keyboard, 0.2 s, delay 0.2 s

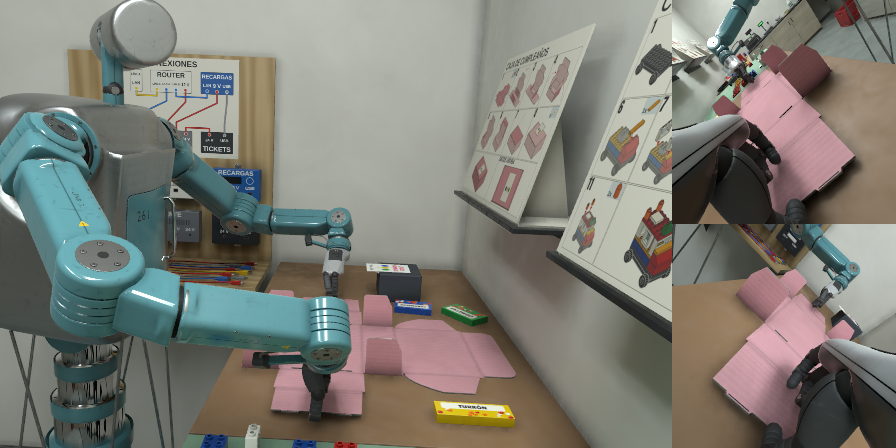R -12 443 776, 1 99 13, 4 -13 99, 28, tips 16 16 107, 16 76 108, 6 44 74. L 3 444 1266, -1 99 -12, 3 12 99, 29, tips 17 -16 107, 16 -76 107, 6 -44 74. Base. Camera 450, 1 19 98, 100 -4 0

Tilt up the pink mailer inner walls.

R> d1 r17 w10 i5 x2 L> a1 r17 s10 k4 x3 thumb 0 -2 -1
